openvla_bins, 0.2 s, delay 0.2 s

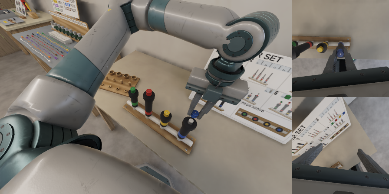R 566 -90 267, 0 64 77, 9 77 -64, 128. L 180 59 393, 0 64 77, 88 36 -30, 24. Base. Camera 567, 0 -64 -77

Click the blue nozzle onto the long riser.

128 128 128 128 128 128 255 125 133 128 128 128 128 0 128 128 128
